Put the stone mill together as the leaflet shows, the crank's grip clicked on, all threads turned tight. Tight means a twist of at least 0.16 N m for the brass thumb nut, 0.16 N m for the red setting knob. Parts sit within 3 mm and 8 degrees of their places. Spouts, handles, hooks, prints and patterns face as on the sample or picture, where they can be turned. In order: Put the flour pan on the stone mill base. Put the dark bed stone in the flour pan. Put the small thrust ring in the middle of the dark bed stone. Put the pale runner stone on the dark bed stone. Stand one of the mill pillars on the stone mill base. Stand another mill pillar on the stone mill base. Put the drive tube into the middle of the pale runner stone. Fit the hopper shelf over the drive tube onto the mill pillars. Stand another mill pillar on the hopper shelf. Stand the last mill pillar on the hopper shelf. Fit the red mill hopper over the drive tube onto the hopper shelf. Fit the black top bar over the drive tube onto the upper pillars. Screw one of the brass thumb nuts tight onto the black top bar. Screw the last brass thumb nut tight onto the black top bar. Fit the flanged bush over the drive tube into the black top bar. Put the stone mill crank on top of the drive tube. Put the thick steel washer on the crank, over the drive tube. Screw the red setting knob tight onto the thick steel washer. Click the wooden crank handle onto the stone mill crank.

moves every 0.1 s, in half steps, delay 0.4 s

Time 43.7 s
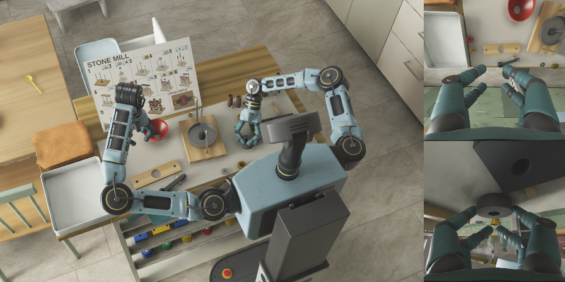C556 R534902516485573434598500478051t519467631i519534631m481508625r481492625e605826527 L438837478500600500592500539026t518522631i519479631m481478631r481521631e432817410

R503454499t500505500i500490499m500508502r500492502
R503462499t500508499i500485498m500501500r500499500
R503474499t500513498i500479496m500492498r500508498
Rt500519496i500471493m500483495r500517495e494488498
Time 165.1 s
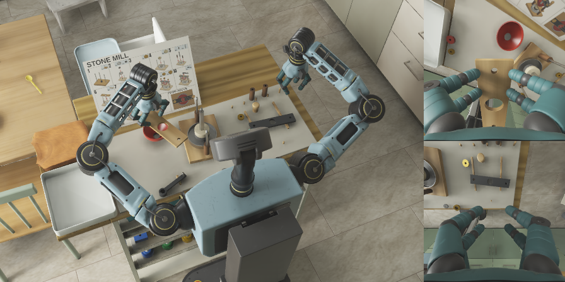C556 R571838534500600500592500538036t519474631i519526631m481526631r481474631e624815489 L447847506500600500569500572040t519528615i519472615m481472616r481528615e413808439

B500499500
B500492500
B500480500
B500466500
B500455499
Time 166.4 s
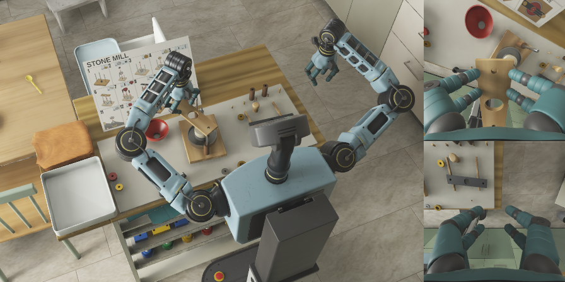C556 R601838546499600500593501538036t519474631i519526631m481526631r481474631e655815501 L477847519500600500570500571040t519528615i519472615m481472616r481528615e445808452

hold
hold
hold
hold
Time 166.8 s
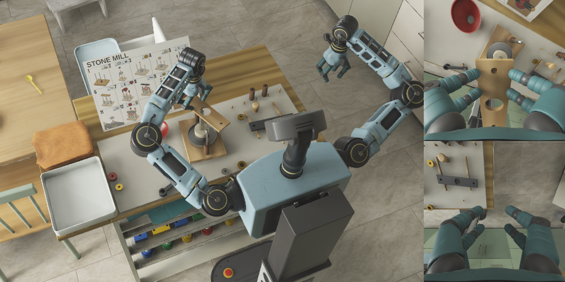C556 R607838548499600500593501538036t519474631i519526631m481526631r481474631e659815503 L483847521500600500570500571040t519528615i519472615m481472616r481528615e448808453

hold
hold
hold
L500500500500504500500
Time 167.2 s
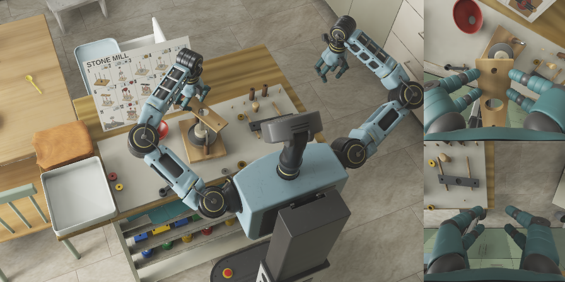C556 R606838548500600500593500538036t519474631i519526631m481526631r481474631e659815503 L482847521500600500570500571040t519528615i519472615m481472616r481528615e449807454

L504502507500512500500
L509508518500524500500
L511512526500536500500
L515516534501546498500
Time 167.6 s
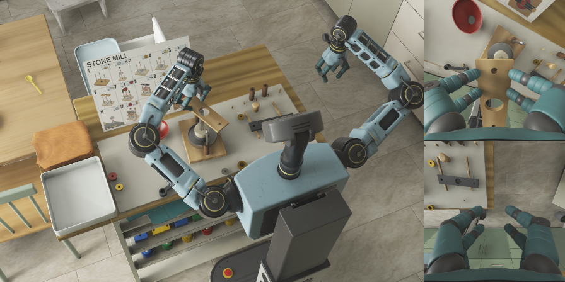C556 R606838548500600500593500538036t518474631i519526631m481526631r481474631e659815503 L482847521500600500570500571040t519528615i519472615m481472616r481528615e449807454

L517518539501552498500
L517518539503552499500
L516516536502548501500
L511512526502536501500
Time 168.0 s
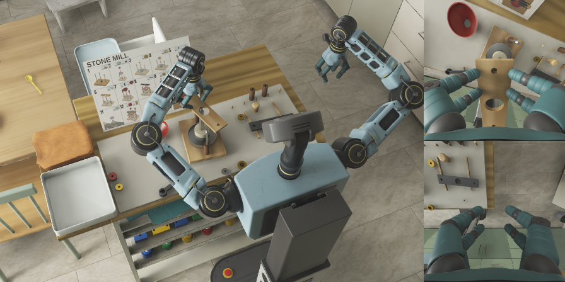C556 R606838548500600500593500538036t519474631i519526631m481526631r481474631e659815503 L484848525500600499580500560040t519528615i519472615m481472616r481528615e451809458

L508508515502524501500
L503504505
hold
hold
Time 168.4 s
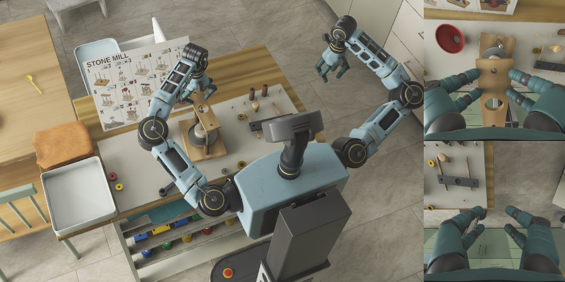C556 R606838548500600500593500538036t519474631i519526631m481526631r481474631e659815503 L487852532501600499594500533040t519528615i519472615m481472616r481528615e456811463

L499498497
hold
hold
hold
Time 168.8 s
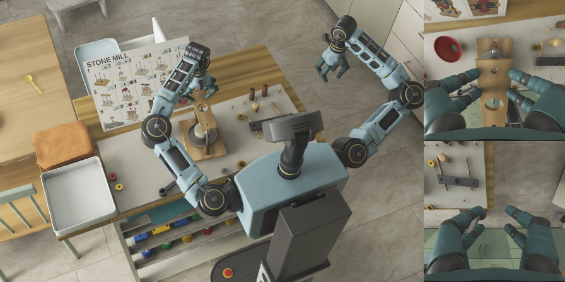C556 R606838548500600500593500538036t518474631i519526631m481526631r481474631e659815503 L487852534500600500597500526040t519528615i519472615m481472616r481528615e457811464

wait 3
L497498495
hold
hold
L499500496
hold
hold
L498502499
L497504503
L497512510500502500500
L496520513
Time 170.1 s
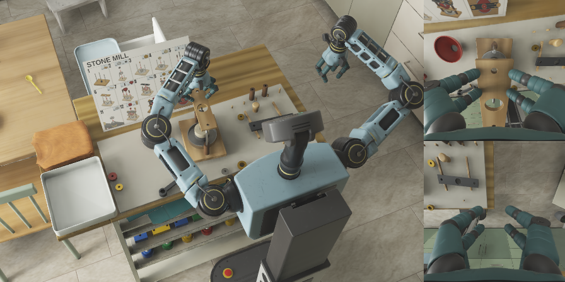C556 R606838548500600500593500538036t519474631i519526631m481526631r481474631e659815503 L487852533500600500597500526040t519528615i519472615m481472616r481528615e457811464

L495530515
L496536513
L496540507
L497538501
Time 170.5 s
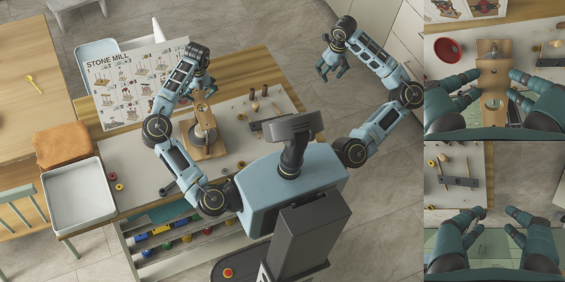C556 R606838548500600500593500538036t519474631i519526631m481526631r481474631e659815503 L487854535500600500597500525040t519528615i519472615m481472616r481528615e458812465

L499532497
L499526496
L499520496
L499520496
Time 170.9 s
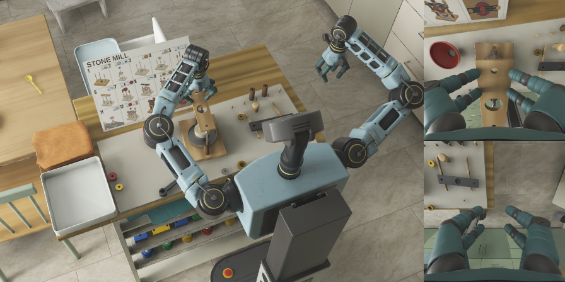C556 R606838548500600500593500538036t519474631i519526631m481526631r481474631e659815503 L487861537500600500597500525040t519528615i519472615m481472616r481528615e458815466

L499524497
L499534497
L499548497
L499560497
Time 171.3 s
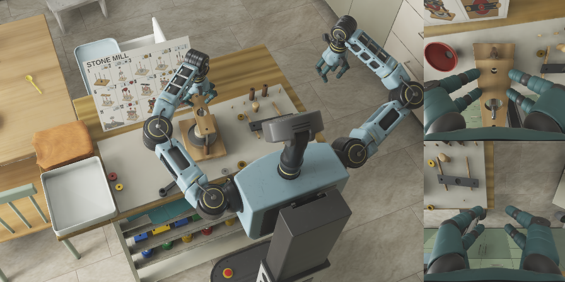C556 R606838548500600500593500538036t519474631i519526631m481526631r481474631e660815503 L487865537500600500597500525040t519528615i519472615m481472616r481528615e457817466

L499566496
L499566496
L499556496
L499544497
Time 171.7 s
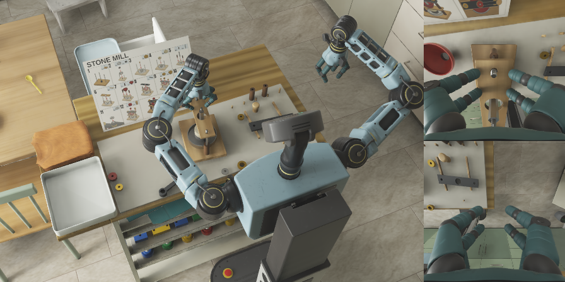C556 R606838548500600500593500538036t519474631i519526631m481526631r481474631e659815503 L487873537500600500597500525040t519528615i519472615m481472616r481528615e456820467

L499528496
L499514496
hold
hold
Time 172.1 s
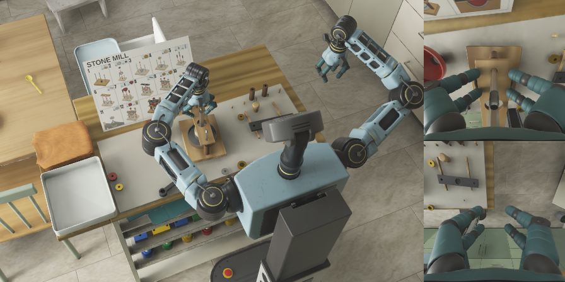C556 R606838548500600500593500538036t519474631i519526631m481526631r481474631e660815503 L487883537500600500597500525040t519528615i519472615m481472616r481528615e456825467

L499500497
hold
hold
hold
Lt500491496i500515493m500515493r500485493
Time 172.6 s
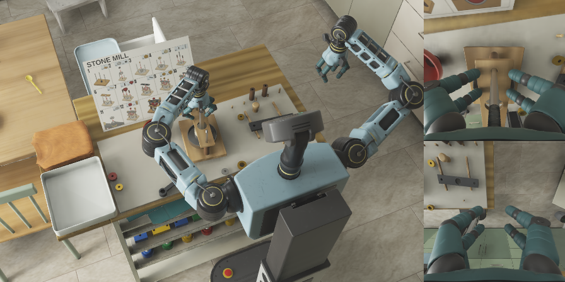C556 R606838548500600500593500538036t519474631i519526631m481526631r481474631e660815503 L487885537500600500597500525040t519528615i519472615m481472616r481528615e455826467

Lt500497499i500505498m500505498r500495498
Lt500502501i500498501m500498501r500502501
Lt500505504i500495504m500495504r500505504
Lt500508508i500492508m500492508r500508508
Lt500515516i500488515m500488515r500512515
Li500487512m500487512r500513512
Lt500509507i500490508m500490508r500510508
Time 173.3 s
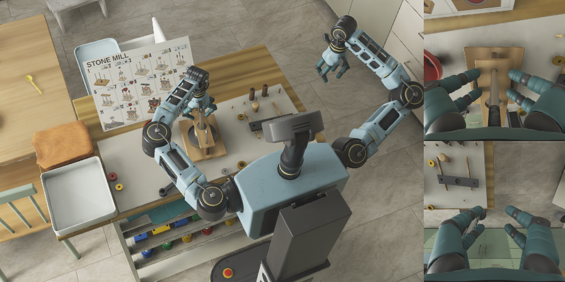C556 R606838548500600500593500538036t519474631i519526631m481526631r481474631e659815503 L487885537500600500597500525043t519530616i519471616m481471617r481529616e456826467

Li500494503r500506503
Lm500497501r500503501
Lt500501500
hold
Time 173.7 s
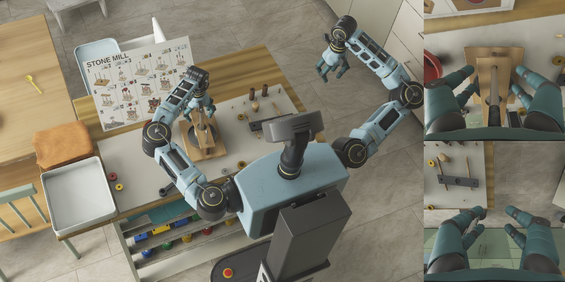C556 R606838548500600500593500538036t519474631i519526631m481526631r481474631e659815503 L487885537500600500597500525072t519545631i519456630m481456630r481543630e456826467

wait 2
R493504502498506499500 L499494497
R486512506496514499500 L498488499
R472526516492528498500 L497476510
R460538527490540499500 L493468523
R446552538486554498500 L487460542
R438560544484564499500 L482458559
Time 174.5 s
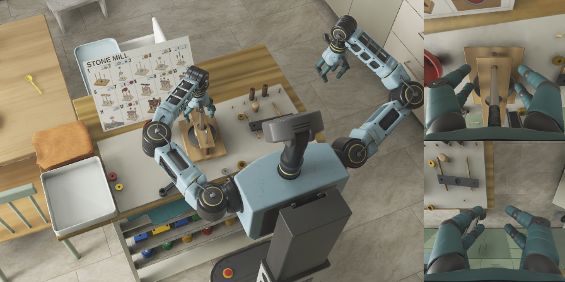C556 R606838548500600499593501536036t519474631i519526631m481526631r481474631e659815503 L487885537500600500597500525077t519547631i519454631m481454631r481546631e456825467

R433566546481568500500 L475452555
R433568548482570503500 L469448539t500506500i500494500m500494500r500506500
R433568548482570503500 L461436498t500515500i500484500m500484500r500516500
R433568546484572505500e440508538 L452426460i500485500m500485500r500515500
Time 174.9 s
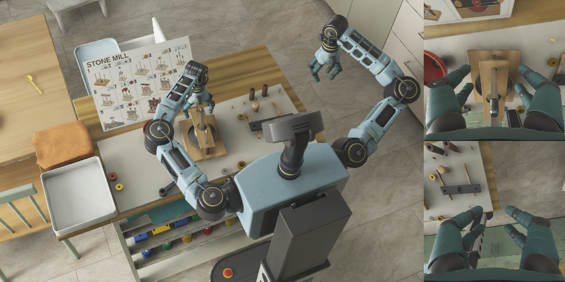C556 R599845553500600492599501512036t519474631i519526631m481526631r481474631e652813509 L485880542501600500597500525077t519547631i519454631m481454631r481546631e461824471

R431566546485572508500 L442420424e427458438
R431566546486572510500 L435422398500498500500t500503500
R433566546486572512500 L432430381498494499500
R435568547488572513500 L430438374498492499500
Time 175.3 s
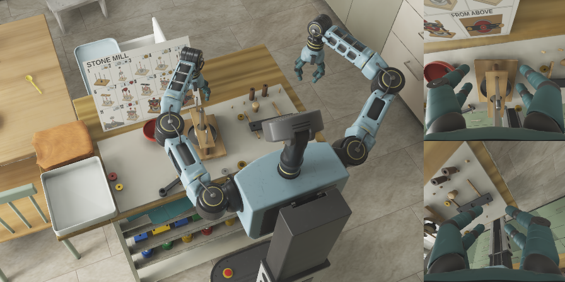C556 R588857562494598481596500471036t519474631i519526631m481526631r481474631e642814517 L480870548500600500597500525095t519556631i519445632m481445632r481555632e463820471

R435568547489572515500 L429446371498492499500
R436568545491570516500 L429450369498492499500
R441562542493566517500 L428452367498492499500
R449554537493558515500 L428452367498492499500
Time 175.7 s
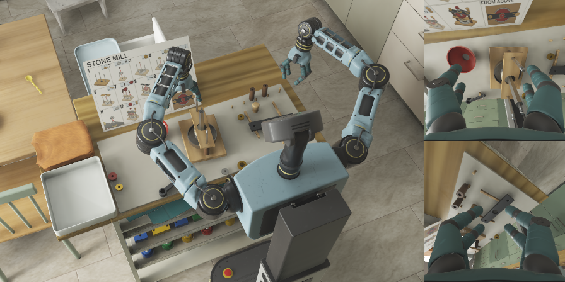C556 R577867569482596477578500438036t519474631i519526631m481526631r481474631e635817521 L470859534500600501597500526108t519562631i519438631m481438631r481562631e451814460

R462540528496544511500 L428452367497490501500
R473526519500530508500 L429454369496490501500
R487514509500516506500 L435456379496492501500
R495504503 L443462392496494499500
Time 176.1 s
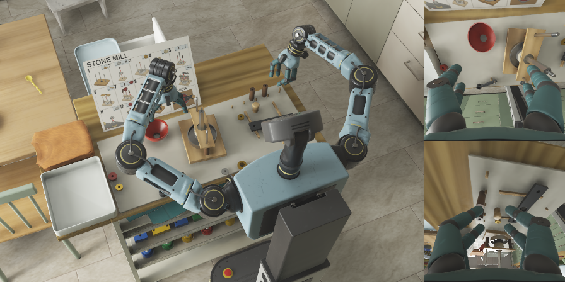C556 R565880578463591482543500410036t519474631i519526631m481526631r481474631e628824525 L457849510500600502595499531108t519562631i519438631m481438631r481562631e436814434

L458472420498494499500e496510438
L471480445e500498458
L486490471
hold
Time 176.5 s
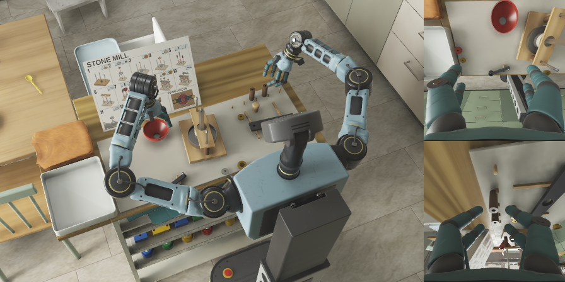C556 R560885582457589488527500404036t519474631i519526631m481526631r481474631e627826525 L445841488500600501593499536108t519562631i519438631m481438631r481562631e432817417

hold
hold
hold
L501498496
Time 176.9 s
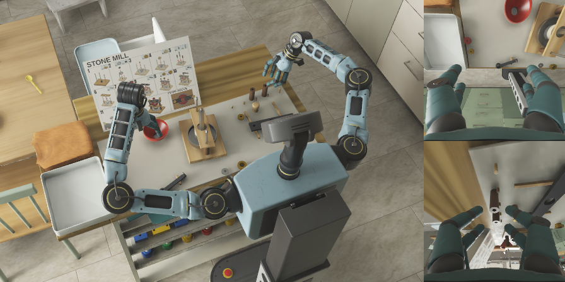C556 R560885582456589488527500404036t519474631i519526631m481526631r481474631e627826525 L440838479501600501593499538108t519562631i519438631m481438631r481562631e432817411

hold
hold
L503498499
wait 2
R501504498
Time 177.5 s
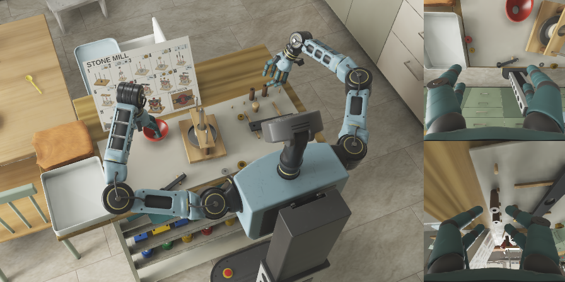C556 R560885582456589488527500404036t519474631i519526631m481526631r481474631e627826525 L440838479501600500592499538108t519562631i519438631m481438631r481562631e432817411

R501512496
R503526497
R503538497
R503544499
R503546499
R503538499
R503532497
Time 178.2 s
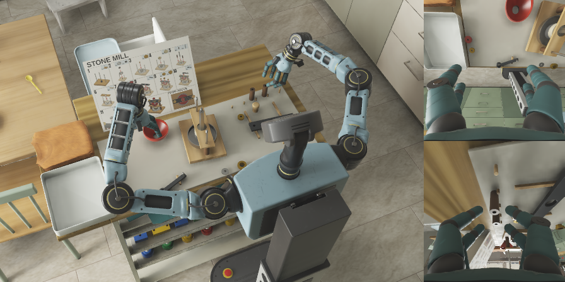C556 R560887582456589488527500404036t519474631i519526631m481526631r481474631e627827525 L440838479501600500592499538108t519562631i519438631m481438631r481562631e432817411

R503520499
R503512497
hold
hold
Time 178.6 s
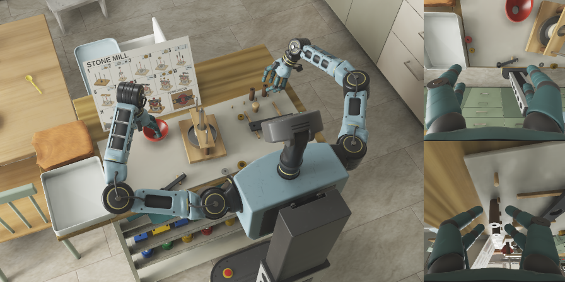C556 R560895582456589488527500404036t519474631i519526631m481526631r481474631e626831526 L440838479501600500592499538108t519562631i519438631m481438631r481562631e432817411

hold
Rt500506500i500494500m500494500r500506500
Rt500512500i500488500m500488500r500512500
R501498498500502500500t500512500i500488500r500512500
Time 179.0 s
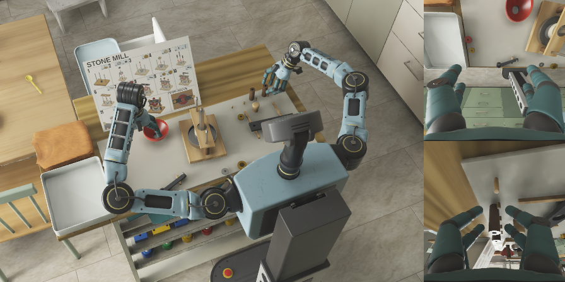C556 R560898582456589488527500404036t519474631i519526631m481526631r481474631e626832526 L440838479501600500592499538108t519562631i519438631m481438631r481562631e432817411

Rt500501500i500497500m500498500r500502500
Rt500504499i500493498m500493498r500507498
Rt500506497i500489495m500489495r500511495
Rt500509497i500488495m500487495r500513495
hold
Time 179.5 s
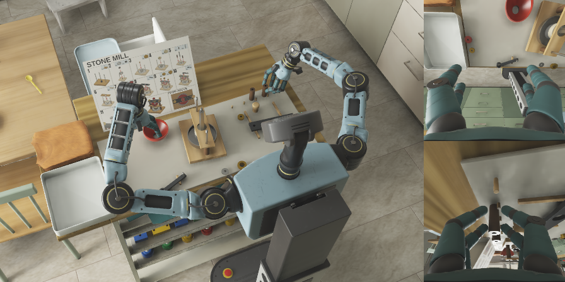C556 R560898582456589488526500403015t518485631i519516631m481517631r481483631e626832526 L440838479501600500592499538108t519562631i519438631m481438631r481562631e432817411

Rt500502499
hold
hold
Ri500499500
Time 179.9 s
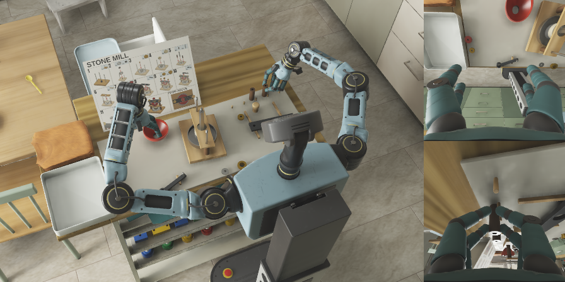C556 R560898582456589488526500403000t519491628i519506627m481516630r481484630e626832526 L440838479501600500592499538108t519562631i519438631m481438631r481562631e432817411

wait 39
R503496499
R503492499
R501482498
R501474496
R501462496
R503454497
R501458498
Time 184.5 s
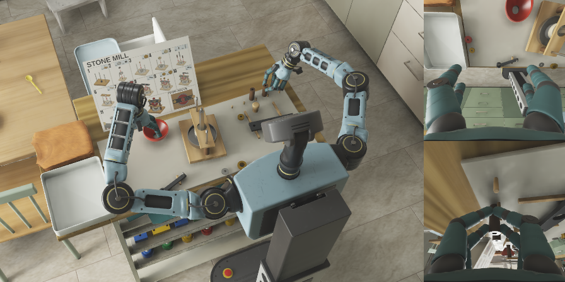C556 R560897582456589488526500403000t519491628i519505627m481516630r481484630e626831526 L440838479501600500592499538108t519562631i519438631m481438631r481562631e432817411

R501468498
R501482498
hold
hold
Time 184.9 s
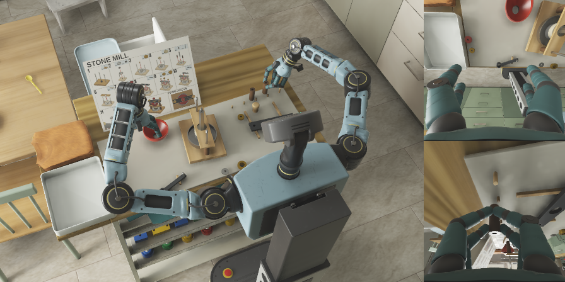C556 R560892582456589488526500403000t519491628i519505627m481516630r481484630e627829525 L440838479501600500592499538108t519562631i519438631m481438631r481562631e432817411

hold
hold
hold
hold
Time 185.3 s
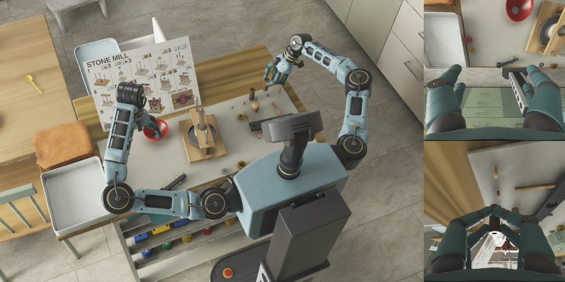C556 R560888582456589488526500403000t519491628i519505627m481516630r481484630e627828525 L440838479501600500592499538108t519562631i519438631m481438631r481562631e432817411

hold
R494488494
R485474489
R469450480e492470498
R453428471
R433410459
R419400452
R404408443
R394422438
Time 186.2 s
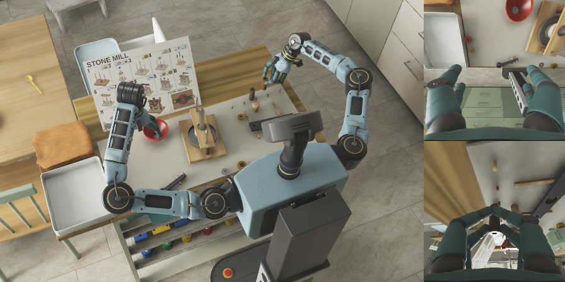C556 R557883580456589488526500403000t519491628i519505627m481516630r481484630e626824525 L440838479500600500592499538108t519562631i519438631m481438631r481562631e432817411

R383440432
R376452428
R372460427
R370462425
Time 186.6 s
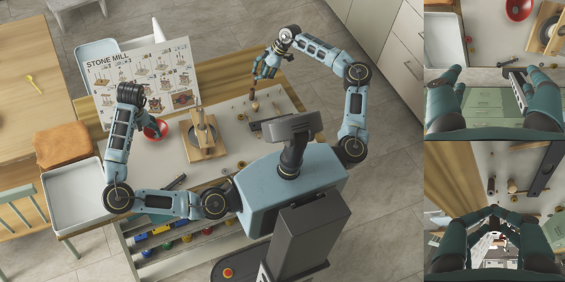C556 R545868573456589489526500403000t519491628i519505627m481516630r481484630e623818525 L440838479500600500592499538108t519562631i519438631m481438631r481562631e432817411

R372464425e402474486
R374464426
R383466431
R397470439
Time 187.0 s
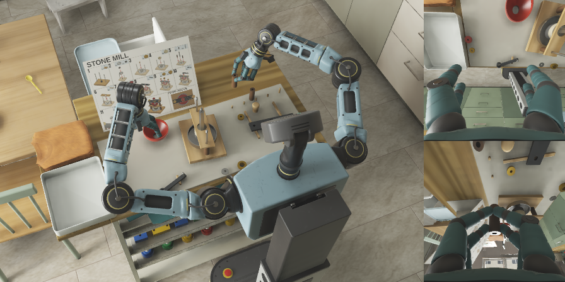C556 R521859560457589488526500403000t519491628i519505627m481516630r481484630e607812525 L439838479500600500592499538108t519562631i519438631m481438631r481562631e432817411

R424476456
R451484470
R476490484
hold
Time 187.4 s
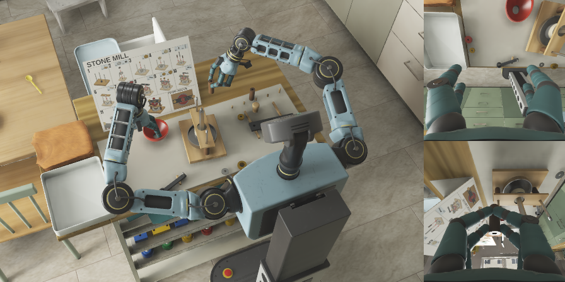C556 R499853548457589488526500403000t519491628i519505627m481516630r481484630e590808521 L439838479501600500592499538108t519562631i519438631m481438631r481562631e432817411

hold
hold
hold
hold
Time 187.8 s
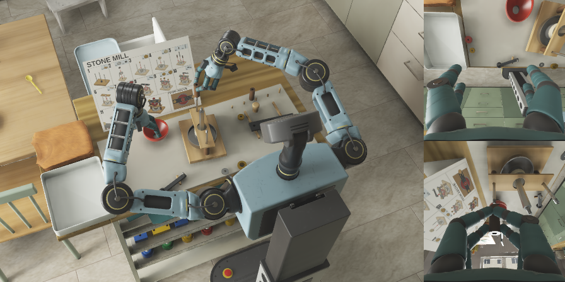C556 R490850543457589488526500403000t519491628i519505627m481516630r481484630e584808518 L439838479501600500592499538108t519562631i519438631m481438631r481562631e432817411

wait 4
R507500498
hold
hold
R504498499
hold
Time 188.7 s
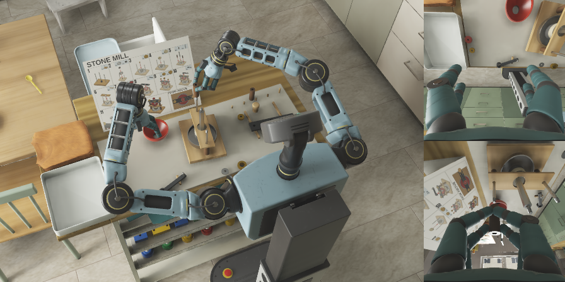C556 R490850543456589488526500403000t519491628i519505627m481516630r481484630e584808518 L439838479501600500592499538108t519562631i519438631m481438631r481562631e432817411

hold
hold
hold
hold
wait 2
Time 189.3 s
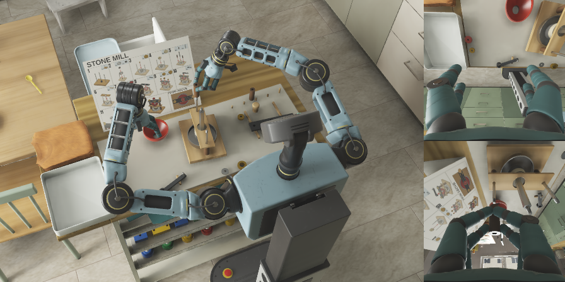C556 R490850543456589488526500403000t519491628i519505627m481516630r481484630e584808519 L439838479501600500592499538108t519562631i519438631m481438631r481562631e432817411

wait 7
R504500499
R503504499
R503508499
R503512499
R504516499
R504518499
R505520497
R503524497
R503534497
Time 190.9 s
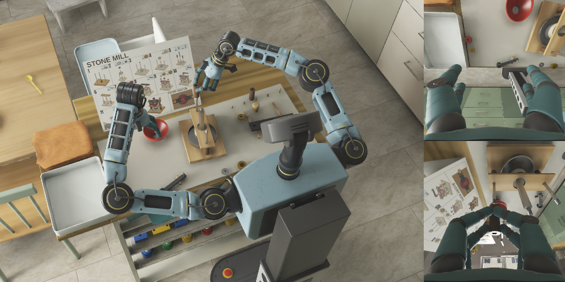C556 R490851543456589488526500403000t519491628i519505627m481516630r481484630e584808519 L439838479501600500592499538108t519562631i519438631m481438631r481562631e432817411

R503546499
R504558499
R504566499
R504566499
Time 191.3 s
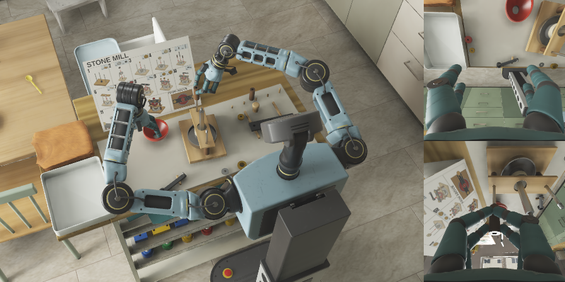C556 R490856543456589488526500403000t519491628i519505627m481516630r481484630e585810520 L439838479501600500592499538108t519562631i519438631m481438631r481562631e432817411

R503558497
R503544497
R503530499
R504518499
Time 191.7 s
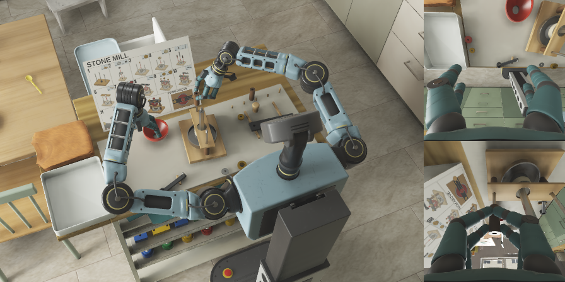C556 R490866543456589488526500403000t519491628i519505627m481516630r481484630e586815521 L439838479501600500592499538108t519562631i519438631m481438631r481562631e432817411

hold
hold
R503500499
hold
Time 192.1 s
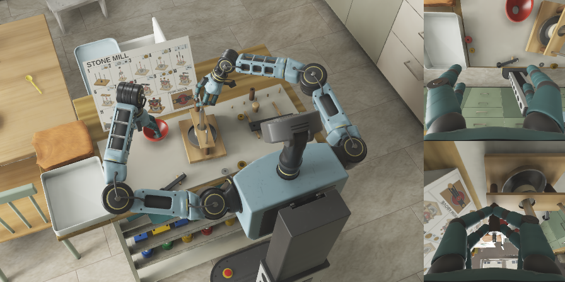C556 R490874543456589488526500403000t519491628i519505627m481516630r481484630e586818522 L439838479501600500592499538108t519562631i519438631m481438631r481562631e432817411

hold
hold
hold
hold
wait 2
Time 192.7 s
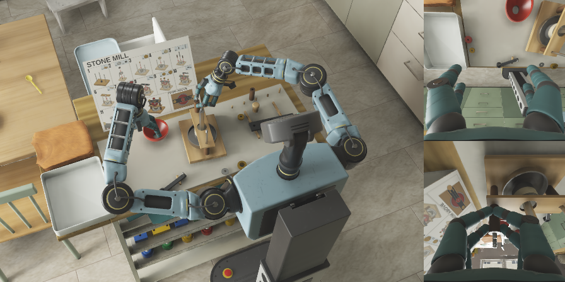C556 R490875543456589488526500403000t519491628i519505627m481516630r481484630e586818522 L439838479501600500592499538108t519562631i519438631m481438631r481562631e432817411

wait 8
Rt500498501i500502501m500491497r500509497
Rt500491502i500511502m500500499r500500499
Rt500485503i500518504m500508501r500492501
Rt500486502i500518503m500510501r500490501
Rt500491501i500513502m500510501r500490501
Rm500505500r500495500
hold
hold
hold
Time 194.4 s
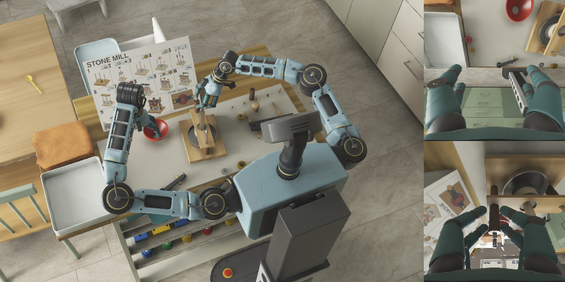C556 R490875543456589488526500403025t519478631i519519630m481521631r481479631e586818522 L439838479501600500592499538108t519562631i519438631m481438631r481562631e432817411

R509496499
R515492500
R524486503
R533482508
R548482515500502500500
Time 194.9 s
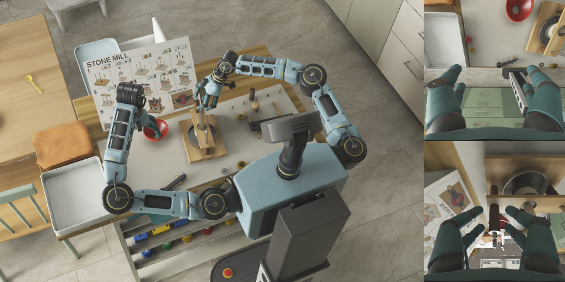C556 R490875543456589488526500403035t519474631i519526631m481526631r481474631e586818522 L439838479501600500592499538108t519562631i519438631m481438631r481562631e432817411

R562486523
R579498535500504500500
R592508547500504500500
R603520559500506500500e574506510
